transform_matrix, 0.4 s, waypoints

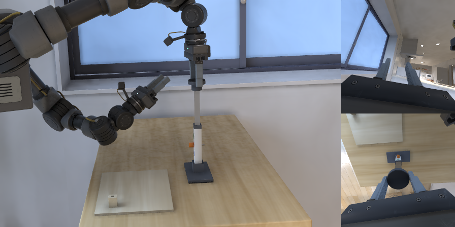R 643 -168 1064, 1 -1 -100, 17 99 -1, 55. L 626 76 1035, 82 3 58, 4 -100 0, 41. Base. Camera -37 -1617 1367, 36 90 -25, 92 -38 -3
right matrix: -0.986 0.168 0.007 0.643 0.168 0.986 -0.008 -0.168 -0.009 -0.006 -1.000 1.064; gripper: 0.055
left matrix: -0.578 0.035 0.815 0.626 -0.016 -0.999 0.031 0.076 0.816 0.005 0.578 1.035; gripper: 0.041
base: 0.000 0.000 0.000

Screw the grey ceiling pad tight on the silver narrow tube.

right matrix: -0.480 0.877 -0.002 0.644 0.877 0.480 -0.008 -0.168 -0.006 -0.005 -1.000 1.063; gripper: 0.053
left matrix: -0.578 0.035 0.815 0.627 -0.016 -0.999 0.031 0.076 0.816 0.005 0.578 1.034
